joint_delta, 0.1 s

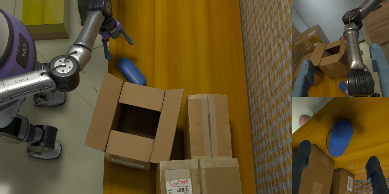R joints 80 -17 -103 57 -115 95 -50, 508 77 869, 29 -37 -88, 79 62 0, 100. L joints 44 39 -10 102 -57 85 -52, 451 189 1192, -7 -98 -19, -98 10 -16, 100. Torso joints 248. Camera 612 -622 2263, 0 33 -94, 100 0 1

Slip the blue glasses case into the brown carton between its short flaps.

R499502498502498496497488
